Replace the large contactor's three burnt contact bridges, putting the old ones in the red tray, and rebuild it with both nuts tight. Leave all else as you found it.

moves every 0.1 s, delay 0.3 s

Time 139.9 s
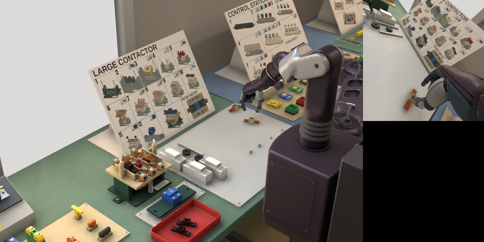C531 R560727651500600500404500526018t512518605i513561606m506537562r491534556l482533550e626672597

hold
hold
R500503497
R500508496
R500513495
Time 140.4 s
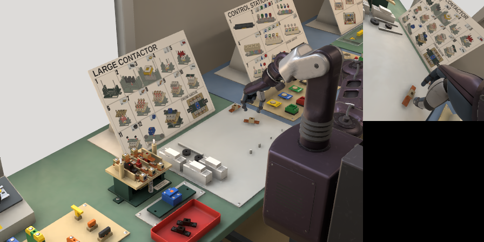C531 R561728651500600501404500527018t512518605i513561606m506537562r491534556l482533550e625673597

R500514496t500505500i500494500
R500513497
R500510498t500505500i500494500
R499506499t500504500i500494500
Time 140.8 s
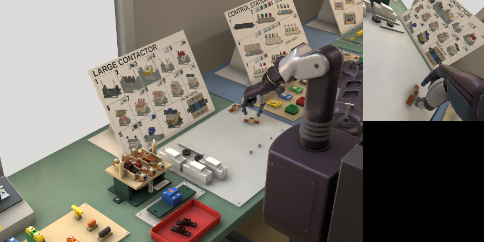C531 R561732650500600501404500527017t512519605i513560606m506537562r491534556l482533550e626674597

Rt500504500
Rt500504500
Rt501504499i501495499
Rt501508497i502490496m500500498r500500498l501500499
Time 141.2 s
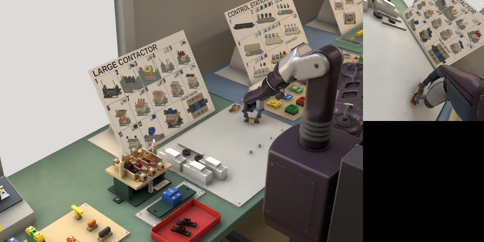C531 R561735650500600501404500527008t513524605i513553606m506537562r491534556l482533550e625675597

Rt501513496i502485495m500500497l501500498
Rt501513496r500500497
Rt501514496m500500497l501500498
Rr500500498l501500498
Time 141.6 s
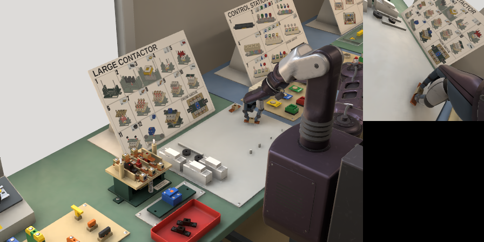C531 R561735650500600501404500527007t513525604i513551605m506537560r491534554l482533549e625675597

Rm500500497r500500498
Rr500500498l500500498
R499495497
R497487496m500500498r500500498l500500498
R489478488500502500500
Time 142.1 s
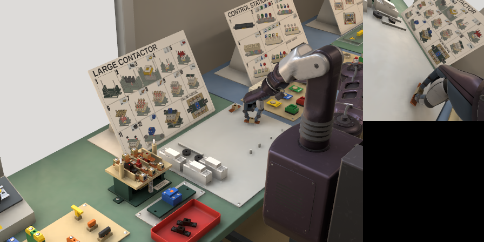C531 R561735650500600501404500527006t513525604i513551605m506537557r492533552l483533546e625675597

R477473477499504500500
R466471466499505500500m500500498r500501498l500501499e499486499
R458473458500506500500e495484501
R455476455500507500500e487483504
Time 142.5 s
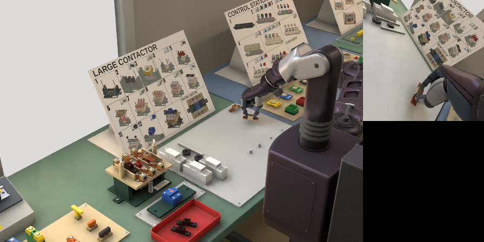C531 R556728646500600500404500529006t513525604i513551606m506537555r492533549l482533544e627673596

R453479454500507500500
R452480453499507500500
R452481453499507500500
R453481453499508500500e461478506
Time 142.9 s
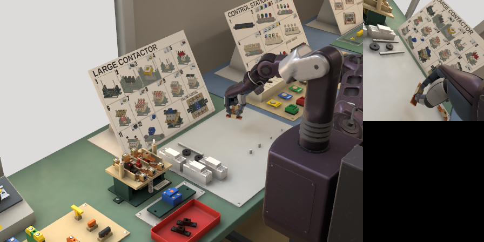C531 R541720631500600500407500536006t513525604i513551606m506537553r492534548l482534544e624668597

R452481453500508501500e456476504
R453482453500508501500e451476501
R453482453500507501500e447477497
R452482453499507500500e443477493
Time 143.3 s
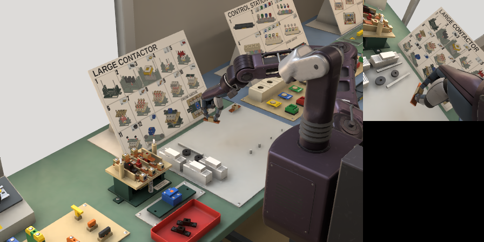C531 R519711611500600500411500546006t513525604i513551606m506537553r492534548l482534544e607657601

R452481452499507500500e441478487
R452482452500508500500e440479482
R453485452500508501500e440482476
R453490453500507501500e441487473
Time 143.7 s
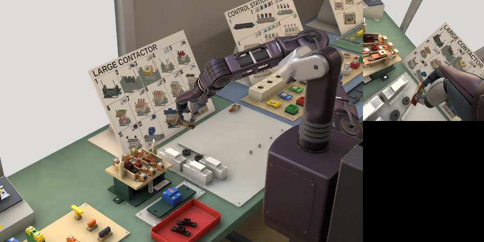C531 R500704593500600500416500555006t513525604i513551606m506537553r492534548l482534544e584648598

R454498454500507501500e442494469
R460509460500506500500e449502471
R470521469500504500500
R481526480500502501500
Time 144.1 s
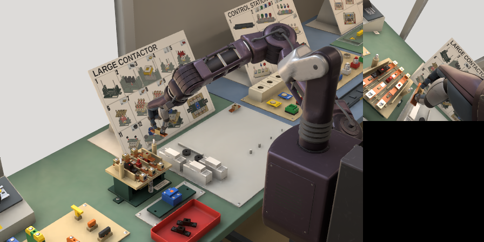C531 R481700574500600500423500563006t513525604i513551606m506537553r492534548l482534544e560642588

R491526491500501501500
R498519497
hold
hold
